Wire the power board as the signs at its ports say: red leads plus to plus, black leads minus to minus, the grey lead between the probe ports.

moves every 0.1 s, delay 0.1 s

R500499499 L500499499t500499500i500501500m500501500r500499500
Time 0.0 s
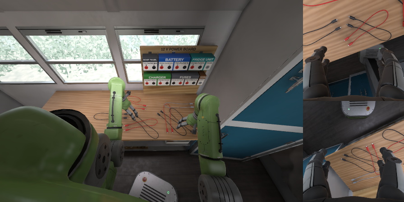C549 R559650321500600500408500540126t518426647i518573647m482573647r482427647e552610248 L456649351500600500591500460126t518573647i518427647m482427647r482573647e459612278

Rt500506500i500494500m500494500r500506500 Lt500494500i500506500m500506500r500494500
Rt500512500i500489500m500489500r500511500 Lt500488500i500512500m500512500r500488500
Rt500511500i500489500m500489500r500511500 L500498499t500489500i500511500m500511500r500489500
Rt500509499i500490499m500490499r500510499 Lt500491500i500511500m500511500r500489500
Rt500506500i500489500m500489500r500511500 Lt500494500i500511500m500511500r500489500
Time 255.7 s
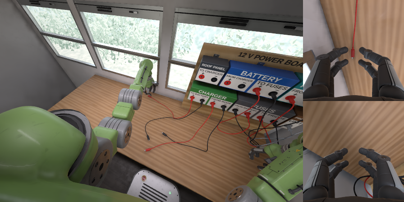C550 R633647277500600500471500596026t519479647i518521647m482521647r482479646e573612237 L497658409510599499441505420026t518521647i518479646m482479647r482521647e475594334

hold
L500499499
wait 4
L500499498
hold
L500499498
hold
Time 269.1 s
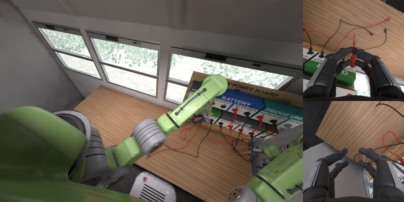C549 R633648277500600500471500596026t519479647i518521647m482521647r482479646e572613238 L563626322501600500401501515000t518502646i518493647m482489646r482510645e499590286

L528480473500515500500
L527485489500512500500
L526490504500510500500
L523496520500508500500
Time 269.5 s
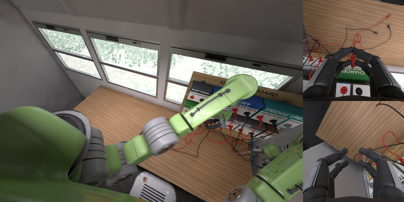C549 R633648277500600500471500596026t519479647i518521647m482521647r482479646e572613238 L575620316500600500406499534000t518502646i518493647m482489646r482510645e509583286

L520499531500507499500
L515502534500504499500
L511502530
L506502521
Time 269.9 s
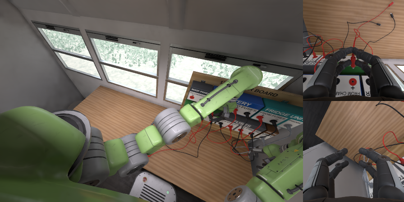C549 R633648277500600500471500596026t519479647i518521647m482521647r482479646e572613238 L582620328499600499408499540000t518502646i518493647m482489646r482510645e517581293

L502501512
L500500506
L499500503
hold
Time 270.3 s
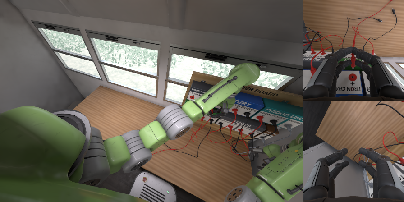C549 R633648277500600500471500596026t519479647i518521647m482521647r482479646e572613238 L584621332500600500408500540000t518502646i518493647m482489645r482510645e519581296

L499500501
hold
hold
hold
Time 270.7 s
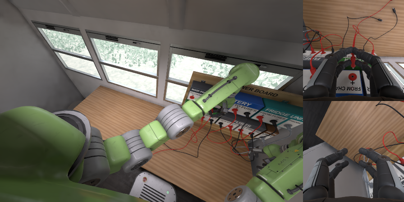C549 R633648277500600500471500596026t519479647i518521647m482521647r482479646e572613238 L584621332500600500408500540000t518502646i518493647m482489645r482510645e519582296

hold
hold
hold
L497498499
hold
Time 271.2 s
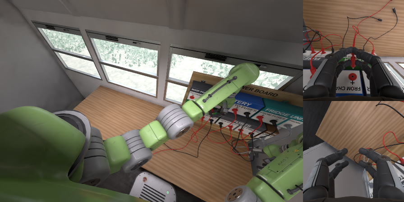C549 R633648277500600500471500596026t519479647i518521647m482521647r482479646e572613238 L584621332500600500408500540000t518502646i518493647m482489645r482510645e519581296

hold
hold
hold
L501500504498501500500
L503500509497502501500
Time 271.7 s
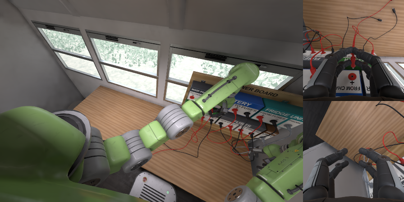C549 R633648277500600500471500596026t519479647i518521647m482521647r482479646e572613238 L584621333500600499408500540000t518502646i518493647m482489645r482510645e520581297

L503499512496502502500
L503499512497502502500
L503499511498501500500
L502499509
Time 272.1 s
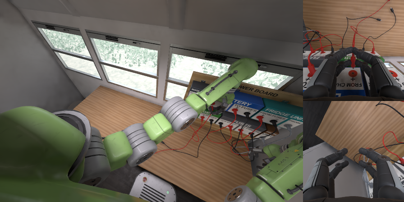C549 R633648277500600500471500596026t519479647i518521647m482521647r482479646e572613237 L586621337497600494410500543000t518502646i518493647m482489645r482510645e523576301

L501498507
L501498506
L500499505
L500499504
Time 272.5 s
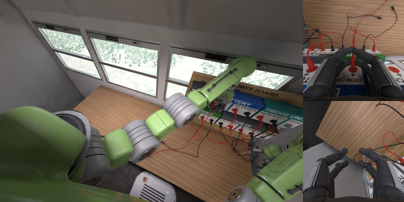C549 R633648277500600500471500596026t519479647i518521647m482521647r482479646e572613238 L587621341498600494409500543000t518502646i518493647m482489645r482510645e525575304

L500500504502500499500
L501500505504500498500
L501500506506500497500
L501500507507500497500
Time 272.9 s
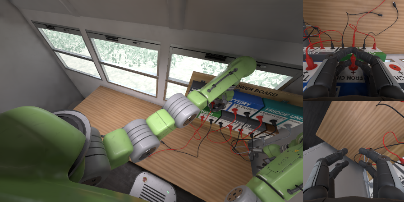C549 R633648277500600500471500596026t519479647i518521647m482521647r482479646e572613238 L588621343500600499410500543000t518502646i518493647m482489646r482510645e525577304

L501499508507500497500
L501499507506500498500
L501499507504499498500
Lt501461466
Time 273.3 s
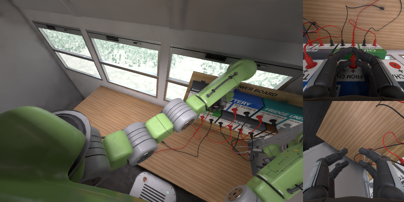C549 R633648278500600500471500596026t519479647i518521647m482521647r482479646e573613240 L590621344502600506410500543000t518501646i518493647m482489645r482511645e525582304

L500499506500500500500
L500499505499500501500
L500499504
L499499504499500500500
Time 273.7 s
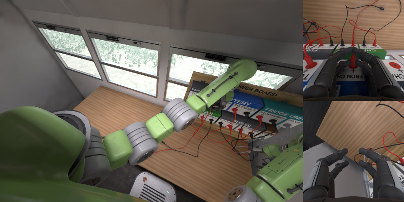C549 R633648278500600500471500596026t519479647i518521647m482521647r482479646e573613239 L589621344501600504409499543000t518501646i518493647m482489645r482510645e525580303

hold
hold
L499499503
L498499501
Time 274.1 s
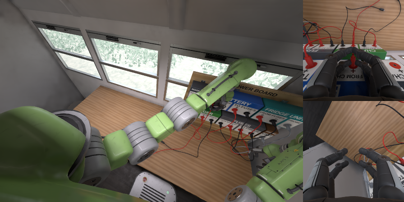C549 R633648278500600500471500596026t519479647i518521647m482521647r482479646e573613239 L589621344501600503410500543000t518502646i518493647m482489646r482510645e525580304

L498499500
L498499500
L497499499e501504500
hold
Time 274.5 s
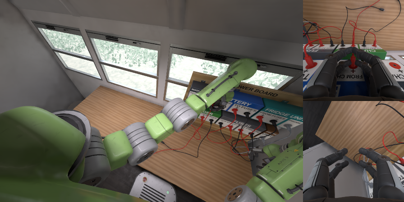C549 R633648277500600500471500596026t519479647i518521647m482521647r482479646e572613238 L588621343501600503410500543000t518502646i518493647m482489646r482510645e524580302

hold
L498499499
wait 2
R491500502501500498500 Lt500465471i500549453m500547460r500454461
R483502506503500496500 L498498499t500484487i500530478m500530481r500472482
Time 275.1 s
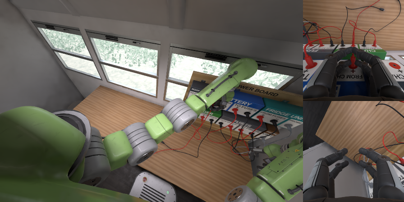C549 R632648277501600500471500596026t519479647i518521647m482521647r482479646e571613237 L588621343501600504410500543000t518501646i518493647m482489646r482510645e524581302

R475505509508498490500 Lt500509498i500499496m500502497r500499498
R471506509512496485500 L497497499t500519501i500486500m500491501r500510501
R464506511511492486500 L496493496t500516502m500490501r500511501
R458506515508486491500 L494488491m500490502r500511502
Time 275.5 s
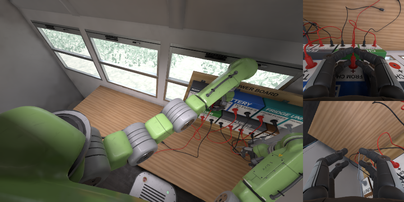C549 R623650281515598512467493594026t519479647i518521647m482521647r482479646e558628230 L588620342501600504410500543011t518515646i518488645m482484646r482515645e523580301

R455507518504481495500 L491486482m500496501r500504501e493491489
R455509519501478497500 L488486472
R455509519498477499500 L485491468i500499500m500501500r500499500
R454509519496477501500 L485496469i500499500
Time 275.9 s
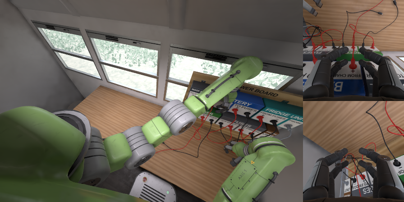C549 R605654289518596521442493581026t519479647i518521647m482521647r482479646e551633224 L585615334502600504410500543025t518521647i518480647m482478647r482522647e519579295

R455508519493480504500 L488499474
R458508519489483507500 L491500482
R464507518487489508500 L494500489
R470505515487495508500 L496500495
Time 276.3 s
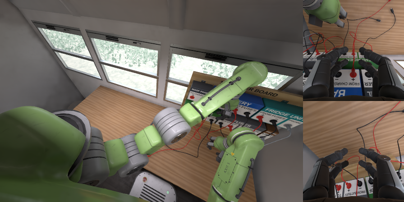C549 R587658297507599512422498563026t519479647i518521647m482521647r482479646e552629229 L581615325502600504410500543026t518521647i518479647m482478647r482521647e515580291

R478503511490498505500 L498500498
R485502506495499503500
R492500502499500501500
R496499499
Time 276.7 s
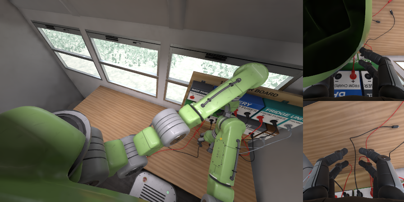C550 R579660300500600500420500561026t519479647i518521647m482521647r482479646e553624233 L580615324502600504410500543026t518521647i518479647m482478647r482521647e514579289

Re499489498
hold
hold
hold
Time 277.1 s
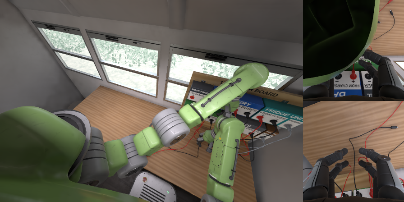C549 R579660301500600501421500561026t519479647i518521647m482521647r482479646e553624233 L581615324502600504410500543026t518521647i518479647m482478647r482521647e515579290

hold
R498499500 L498499500
hold
hold
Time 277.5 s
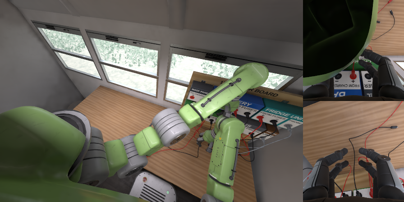C549 R579660301500600501421500561026t519479647i518521647m482521647r482479646e553624233 L580615324502600504410500543026t518521647i518479647m482478647r482521647e515579290

hold
R499500500 B500498500
B497490500
B493480500
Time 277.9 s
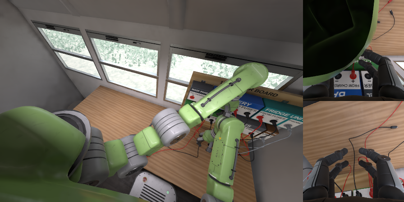C550 R579660301501600500421500561026t519479647i518521647m482521647r482479646e554625232 L581615324502600504410500543026t518521647i518479647m482478647r482521647e516579289

B489470501
B487461500
B484453500
L503500497 B482447500
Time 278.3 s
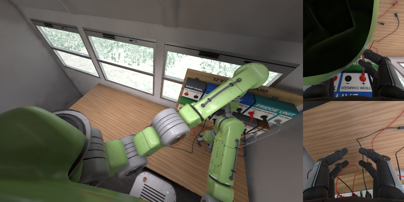C550 R579660300501600501421500561026t519479647i518521647m482521647r482479646e554625232 L581615324502600504410500543026t518521647i518479647m482478647r482521647e516579289

B481443501
B480441500
B480440500
B480442500
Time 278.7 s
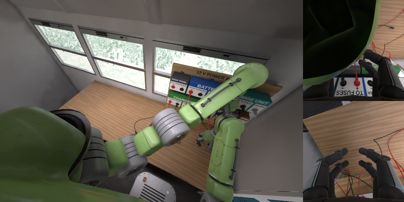C549 R579660301500600501421500561026t519479647i518521647m482521647r482479646e553625233 L581615324501600504410500543026t518521647i518479647m482478647r482521647e514579290

B481444501
B482450500
B485456500
B488464500
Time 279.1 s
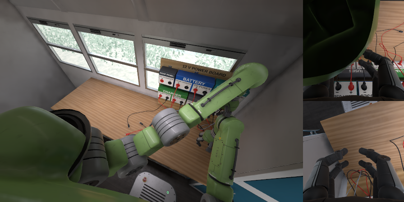C549 R578660302500600501421500561026t519479647i518521647m482521647r482479646e552625234 L580615325501600504410499543026t518521647i518479647m482478647r482521647e513580291

B491472500
B494483500
R497499501 B497493500
hold
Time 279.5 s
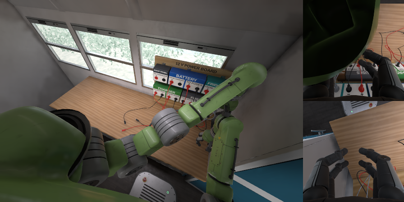C549 R577660302500600501421500561026t519479647i518521647m482521647r482479646e552625234 L580615325501600504410500543026t518521647i518479647m482478647r482521647e513580291

hold
hold
hold
hold
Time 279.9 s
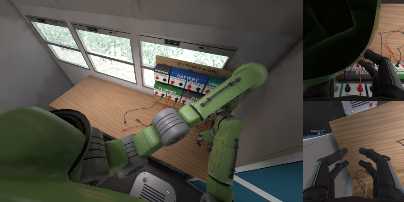C550 R579660301500600501421500561026t519479647i518521647m482521647r482479646e554625233 L581615324502600504410500543026t518521647i518479647m482478647r482521647e515579290

hold
hold
hold
hold
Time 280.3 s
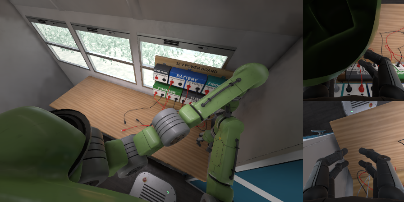C549 R578660301500600501421500561026t519479647i518521647m482521647r482479646e553625233 L580615324501600504410500543026t518521647i518479647m482478647r482521647e514579290

L490503502
L483507504500499500500
L472513507500495500500
L463517511500489500500
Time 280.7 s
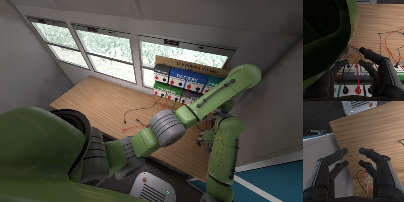C549 R578660301500600501421500561026t519479647i518521647m482521647r482479646e553625233 L574618326502600504408500540026t518521647i518479647m482478647r482521647e509583290

L453523514500480499500
L448525516500472499500
Re500499501 L447526516500467500500e465524496
L449525516500464500500
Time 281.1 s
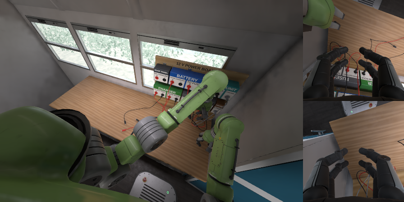C549 R579659301500600501421500561026t519479647i518521647m482521647r482479646e554624233 L552629334502600505400502499026t518521647i518479647m482478647r482521647e495592288

L453524514499463499500
L456522513500463499500
L458521513500463500500
L459520512500463500500
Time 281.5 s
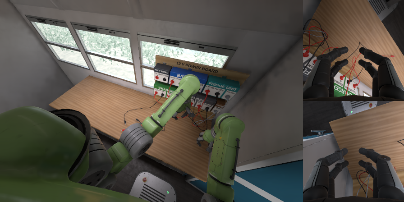C549 R579659301500600501421500561026t519479647i518521647m482521647r482479646e553624233 L534638340501600505415503448026t518521647i518479647m482478647r482521647e483601286

L461519512500464499500
L462519511500464499500
L463519511500464499500
L463518511501463499500
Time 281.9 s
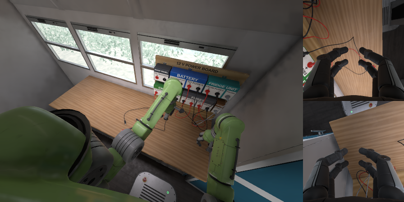C549 R579659301500600501421500561026t519479647i518521647m482521647r482479646e554624233 L521645344500600505447504415026t518521647i518479647m482478647r482521647e475607283

L464517510501464499500
L464518510501464499500
L465518510501464499500
L465517510501464499500
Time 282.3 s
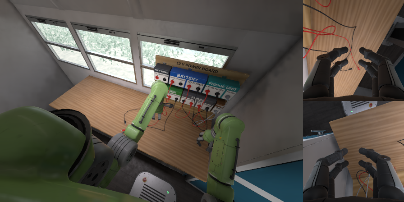C549 R579659301500600501421500561026t519479647i518521647m482521647r482479646e554624233 L506653349500600506498506400026t518521647i518479647m482478647r482521647e469610280

L465517511501464498500
L464518511501463498500
L464518511501463498500
L463518510501464499500
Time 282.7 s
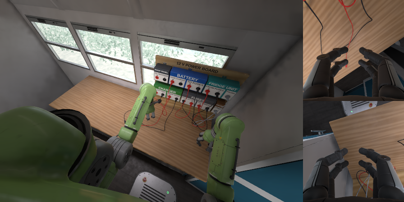C549 R579659301500600501421500561026t519479647i518521647m482521647r482479646e554624233 L489661355500600506555505416026t518521647i518479647m482478647r482521647e465611279

L462519511502464499500
L462519511502464499500
L461519511502464498500
L459520512502464498500
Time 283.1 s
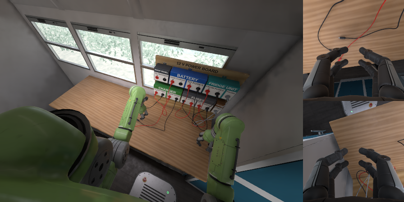C549 R579659301500600501421500561026t519479647i518521647m482521647r482479646e554624233 L475669359499600507586505450026t518521647i518479647m482478647r482521647e462613279

L457522513502464498500
L455523514501464498500
L453527515501465498500
L454530514502467499500
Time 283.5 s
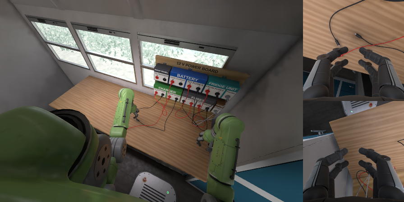C549 R579659301500600501421500561026t519479647i518521647m482521647r482479646e554624233 L454681366498600507600501506026t518521647i518479647m482478647r482521647e459615284

L459532512502472499500
L466532510502478499500
L474529508502487500500
L481524506501494501500
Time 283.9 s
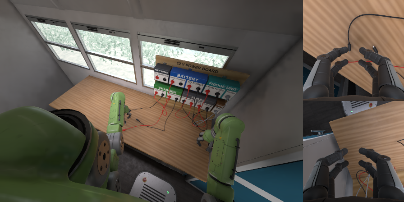C549 R579659301500600501421500561026t519479647i518521647m482521647r482479646e554624233 L441694370498600508594500533026t518521647i518479647m482478647r482521647e455619289

L488516503
L493510502
L497505501
hold
